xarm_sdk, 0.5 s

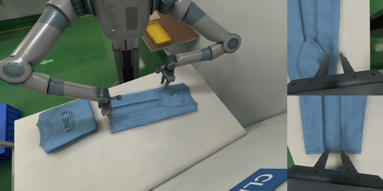R 479 -157 57, 0 -1 -100, 100 -3 0, 49. L 293 269 63, 0 0 -100, -96 -29 0, 41. Base. Camera 838 -14 921, -48 11 -87, 14 99 5
right.set_servo_cartesian([479.0, -157.1, 57.1, -179.8, 0.3, 88.5])
right.set_gripper_position(323)
left.set_servo_cartesian([293.2, 268.8, 63.2, -179.9, 0.0, -73.3])
left.set_gripper_position(272)
base.move(0.0, 0.0, 0.0)

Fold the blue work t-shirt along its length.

right.set_servo_cartesian([505.6, -148.4, 57.6, -180.0, 0.3, 65.8])
right.set_gripper_position(334)
left.set_servo_cartesian([317.3, 148.2, 69.4, -180.0, 0.2, -50.9])
left.set_gripper_position(321)
base.move(0.2, 0.0, 0.0)
